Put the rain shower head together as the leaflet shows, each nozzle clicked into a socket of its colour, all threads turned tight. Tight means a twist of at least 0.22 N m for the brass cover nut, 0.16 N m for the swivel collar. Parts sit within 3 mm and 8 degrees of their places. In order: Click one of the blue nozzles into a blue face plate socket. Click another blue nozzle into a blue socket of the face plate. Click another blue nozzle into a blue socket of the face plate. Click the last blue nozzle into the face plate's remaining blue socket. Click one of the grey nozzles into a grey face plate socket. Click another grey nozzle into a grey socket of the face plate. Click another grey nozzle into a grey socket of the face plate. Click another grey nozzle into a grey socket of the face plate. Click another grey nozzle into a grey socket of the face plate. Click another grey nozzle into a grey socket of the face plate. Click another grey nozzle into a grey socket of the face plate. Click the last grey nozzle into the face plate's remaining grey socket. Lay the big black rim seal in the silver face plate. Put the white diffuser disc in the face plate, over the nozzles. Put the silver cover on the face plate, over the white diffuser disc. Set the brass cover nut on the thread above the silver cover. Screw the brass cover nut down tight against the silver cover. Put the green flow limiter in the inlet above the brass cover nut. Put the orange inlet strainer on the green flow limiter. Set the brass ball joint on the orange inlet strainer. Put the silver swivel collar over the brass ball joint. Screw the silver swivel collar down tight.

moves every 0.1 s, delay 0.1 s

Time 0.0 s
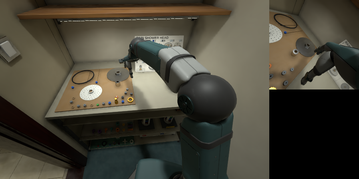C547 R492606389500600500465500594096t515488623i521606624m504606625e537545281

hold
Rm500498500
Ri498500500m500481499
Ri496500500m500456485
Ri495500500m501445462
Rm502459456
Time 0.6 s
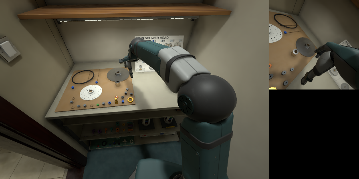C547 R492606389500600500465500594086t515488623i518605624m504572617e537545281

Ri498500500m502482469
Rm501496487
Rm500499494
Rt500501500i499499500m500500495
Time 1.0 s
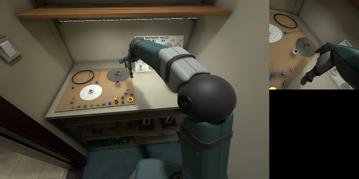C547 R492606389500600500465500594072t515488623i516605624m506544579e537545281

R507498496500501500500t500511501i499489501
R519494490500503500500t500514501
R529491483500504500500t500513499i500486496
R535490478500505500500t500511493i500487489
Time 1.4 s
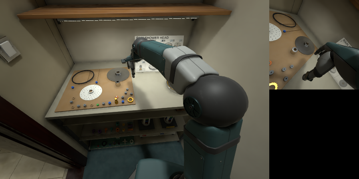C547 R497604386499600500467500594055t515499624i515594625m506544574e539544278

R538491475500505500500t500513485i501486483
R539492472500505499500t500511485i501489487
R539494471499506499500t501511489i502490493
R537497471499506500500t501512495i501490499
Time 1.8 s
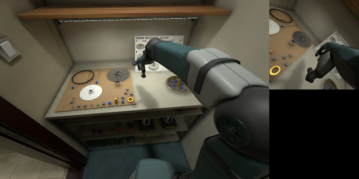C547 R513601375500600501475499597030t516515610i516576608m506544574e546539265

R532499472499505500500t501509498i500495500
R527500475499504499500t501503499i501495500
R518500484499503499500
R508500494t500499500i500498500
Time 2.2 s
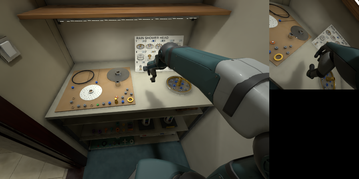C547 R525600364500600500482500598017t517524606i517568608m506544574e550536251

Rt500502500
R501500500500500500500t500503500
Rt500501499i501498499
Rt500499500i500499500
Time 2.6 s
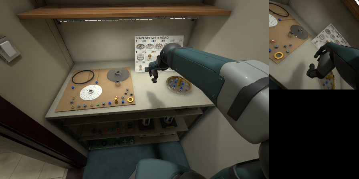C547 R526600363500600500483500598015t517526606i517567608m506544574e550536249

Rt500501500 B502500504
Ri499501500 B509500516
Ri500501500 B518501532
B526501547
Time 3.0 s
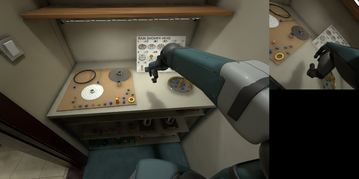C547 R526600363500600500483500598014t517527606i517567608m506544574e550536249

R499500501 B532502558
B537502566
B540502570
B539502569
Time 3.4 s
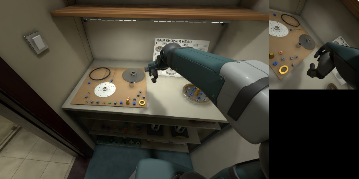C547 R526600363500600500482500598014t517527606i517567608m506544574e550536249

B537502567
B532502559
B527501548
B519501533
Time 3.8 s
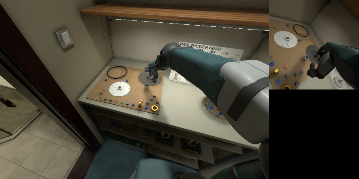C547 R526600363500600500482500598014t517527606i517567608m506544574e550536247

B510501518
R500499499
R501499499
hold
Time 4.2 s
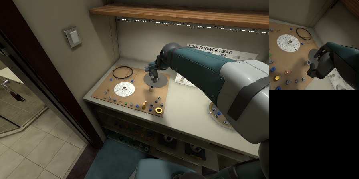C547 R526600363500600500483500598014t517527606i517567608m506544574e550536249

hold
hold
R501497497 B500500500
R501497494
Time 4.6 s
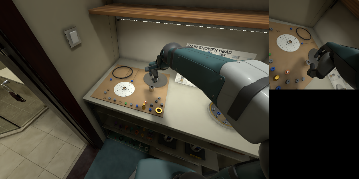C547 R526600363500600500483500598014t517527606i517567608m506544574e550536249

R502512487
R504530480
R505539476501500500500
R505542474
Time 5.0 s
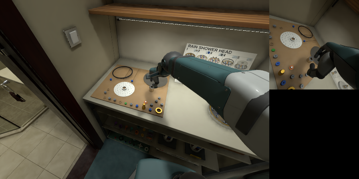C547 R527608356500600500483500598014t517527606i517567608m506544574e551536244

R505543474
R505542475
R504537477501500500500
R503531481
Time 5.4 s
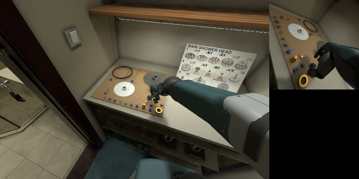C547 R530628344500600502483498598014t517527606i517567608m506544574e552537238

R502523487
R501515494
R501508498
hold
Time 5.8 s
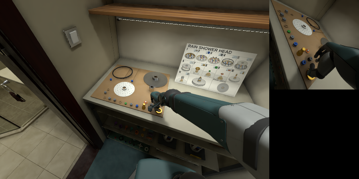C547 R530635341500600502482498598014t517527606i517567608m506544574e552536238

hold
hold
hold
hold
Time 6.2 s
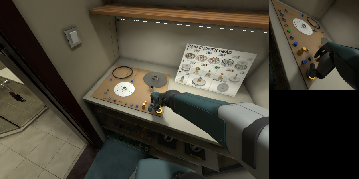C547 R530635341500600502483498598014t517527606i517567608m506544574e552536238

hold
hold
hold
R496505499500499500500
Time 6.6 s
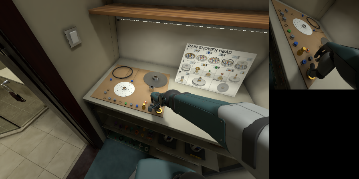C547 R530635341500600502483498598014t517527606i517567608m506544574e552536238

R491511499500498500500
R490517499500498500500
R491520498500498500500
R494518498
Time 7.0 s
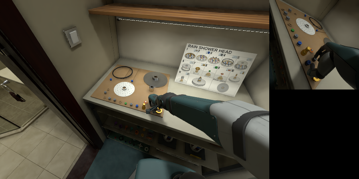C547 R527642340500600502479498598014t517527606i517567608m506544574e551536243

R498514499
R499508500500500500500
hold
hold
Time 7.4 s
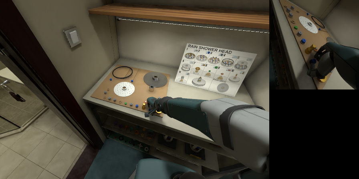C547 R526646340499600502479498598014t517527606i517567608m506544574e551536246

hold
Rt501505500i501495500
hold
Ri500495500
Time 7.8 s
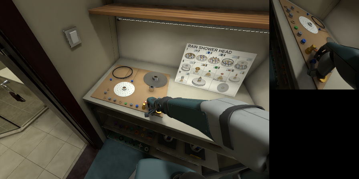C547 R526646340499600502479498598009t518530606i518564608m506544574e551536246

Rt500502500i500495500
Ri500495500
Rt500502500i501495500
Rt500499499i500499499
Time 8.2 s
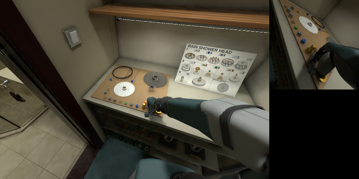C547 R526646340499600502479498598005t518531607i518560608m506544574e551536246

Rt500502498i500498498m500500497
hold
Rt501504499i501497499m500500497
Rm500500497
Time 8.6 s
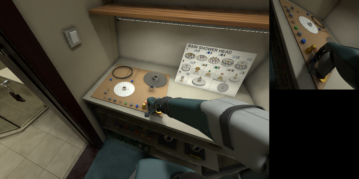C547 R526646340499600502479498598004t517532606i518559607m506544571e551536246

Ri501496499m500500497
Rm500500497
R500496500m500500497
R500490500
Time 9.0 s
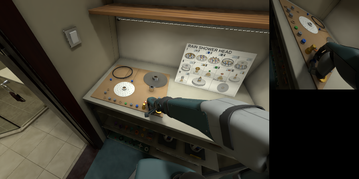C547 R526646340499600502479498598004t518533606i519559608m506544568e551536246

R504488500500501500500m500500497
R510490499500503500500
R522491499500506500500
R537492498500511500500
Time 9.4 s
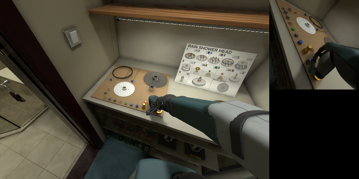C547 R531641340499600502484498599004t518533606i519559608m506544565e552536241

R548492498500514500500
R553492497500516500500
R555492497500516499500
R557492497500516499500
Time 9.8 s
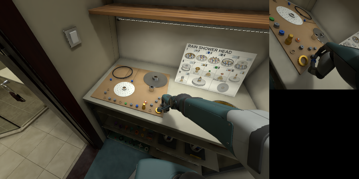C547 R551637339499600502506498600004t518533606i519559608m506544564e550537235

R558492497500517499500
R558492496500517499500
R558492496500516499500
R558493496500516499500
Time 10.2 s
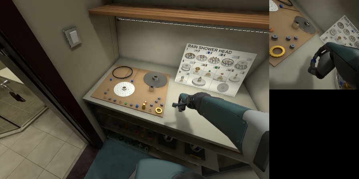C547 R574633338500600502530498595004t518533606i519559608m506544564e548537235

R558493496500515499500
R558493495500515499500
R558493495500514499500
R558493495500514499500
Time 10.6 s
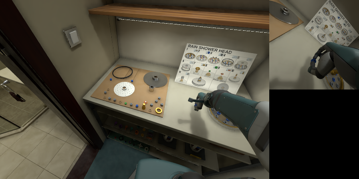C547 R594631337500600502548498588004t518533606i519559608m506544564e548536239

R558494495500513499500
R557494495500512499500
R557494495500511499500
R557494495500511499500
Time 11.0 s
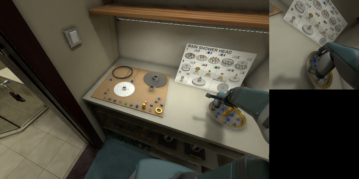C547 R618628335501600502563498578004t518533606i519559608m506544564e552536247

R557494495500510499500
R557494495500510499500
R554494495500509499500
R549495495500507499500
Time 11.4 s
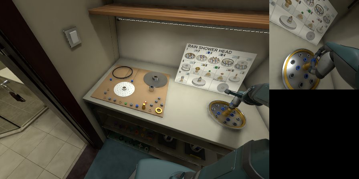C547 R641625334501600502574498567004t518533606i519559608m506544564e561537255

R537499496500505499500
R522505497500503500500
R509507498
R503504498
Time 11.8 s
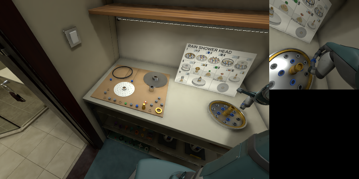C547 R654626333501600502578498562004t518533606i519559608m506544564e569540260

R501501499500500499500
hold
hold
hold
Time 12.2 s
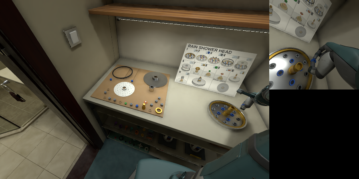C547 R654626333502600502578497563004t518533606i519559608m506544564e570540260

hold
hold
hold
hold
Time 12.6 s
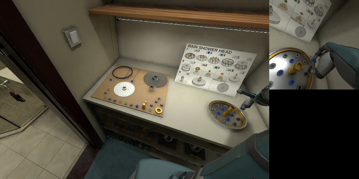C547 R654626333502600502578497563004t518533606i519559608m506544564e570540260

R498505498
R496512496
R496523497
R498531499
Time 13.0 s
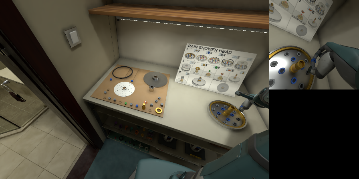C547 R653632332502600502578497563004t518533606i519559608m506544564e571540261

R500532500
R500527500
R500519500
R500513500
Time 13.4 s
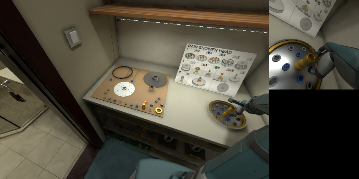C547 R653642332502600502578498563004t518533606i519559608m506544564e574542264

R500506500
hold
hold
Rt500501499i500498499
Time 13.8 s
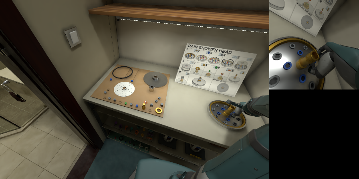C547 R653645332502600502578497563004t518533606i519559608m506544564e576542265

Rt500499500i500499500
Rt500498500i500502500
Rt500495501i500504500
hold
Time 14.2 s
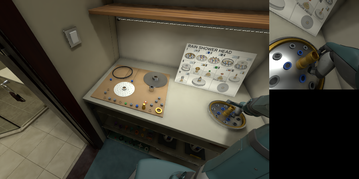C547 R653645332502600502578497563006t518531606i519561608m506544564e576542265

Rt500498500i500504500m500500501
Rm500500505
Rt499501499i499501499m500500506
R500498500m500500506
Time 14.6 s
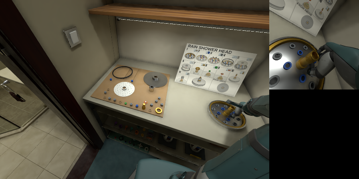C547 R653645332502600502578497563011t518528607i518565608m506544567e576542265

R500494500i499500500m500500505
R500492499
R500493498m500500502
R500495498500501500500
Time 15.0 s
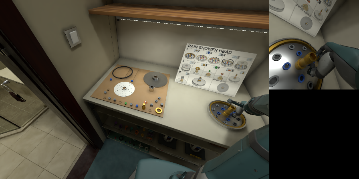C547 R653642332502600502578497563011t517529606i517565608m506543573e575542264

Rm500500501
hold
hold
Rt501505500i501495500
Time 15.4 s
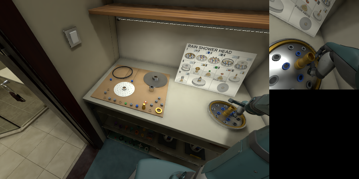C547 R653642331502600502578497562011t517529606i517565608m506543574e574541263

hold
Rt500504500i501495500
Ri501495500
Rt499501500i500495500
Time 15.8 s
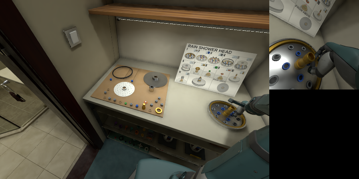C547 R653642331502600502578497562003t518534606i519559608m506543574e574541263

Rt500498500i500495500
Rt500496500i500495500
Rt500498500
Rt500503499i500498498m500500499
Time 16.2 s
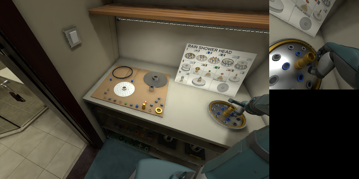C547 R653642331502600502578497562002t517531606i519554608m506543574e574541263

Rt500504500i500497499m500501500
Rt500505500
Rt500504500m500500501
Rt500504500
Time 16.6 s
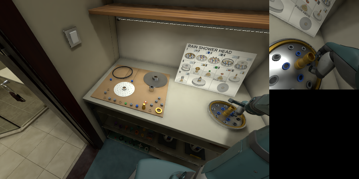C547 R653642331502600502578497562000t517536606i519551608m506544574e574541263

Rt500504500
R500501500t500504500
R500504500t500505500
R500506500t500501499i500498499
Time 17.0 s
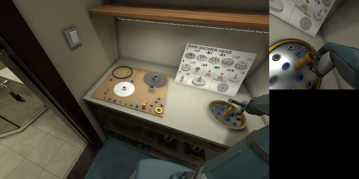C547 R653642331502600502578497562000t517539607i519552608m506543574e574542264

R500507500t501501498i501497498m500500497
R500508499t501504497i501495497
R500511498t501507496i501493496m500500497
R500514498t501507497m500500497
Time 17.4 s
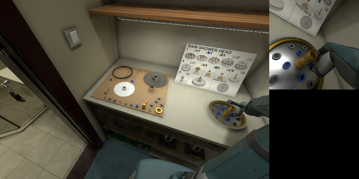C547 R653644331502600502578497562000t518540605i520550606m507544572e575542264

R499518498m500500497
R499517498i501494498m500500497
Rm500500497
Rm500500497
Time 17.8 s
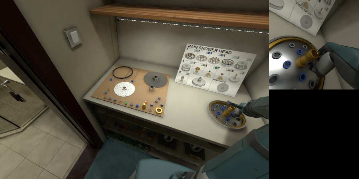C547 R654645332503600503579496562000t518540604i520550605m507544568e576542265

Rm500500497
hold
Rm500500497
hold
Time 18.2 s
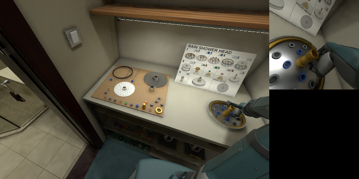C547 R654645332503600503579496562000t518540604i520550605m507544565e576542265

hold
Rm500501499
hold
hold
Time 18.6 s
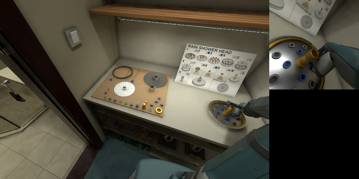C547 R654645332503600503579496562000t518540604i520550605m507544563e576542265

hold
hold
hold
hold
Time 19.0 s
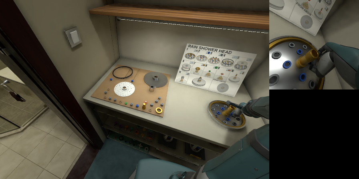C547 R653645332503600503579496562000t518540604i520550605m507545563e576542265

hold
hold
hold
hold
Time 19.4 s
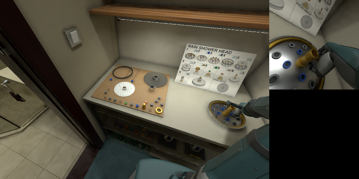C547 R653645332503600503579496562000t518540604i520550605m507545563e576542265

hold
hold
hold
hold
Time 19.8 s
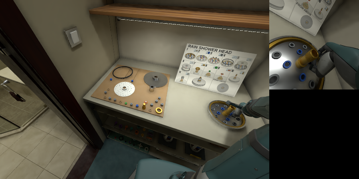C547 R653645332503600503579496562000t518540604i520550605m507545563e576542265

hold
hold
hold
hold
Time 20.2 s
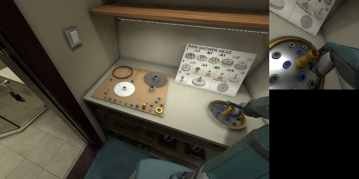C547 R653645332503600503579496562000t518540604i520550605m507545563e576542265

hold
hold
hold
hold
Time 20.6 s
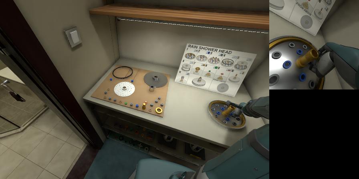C547 R653645332503600503579496562000t518540604i520550605m507545563e576542265

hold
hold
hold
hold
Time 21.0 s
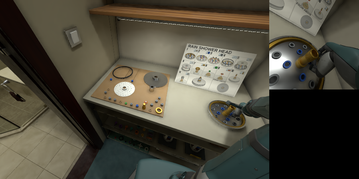C547 R653645332503600503579496562000t518540604i520550605m507545563e576542265

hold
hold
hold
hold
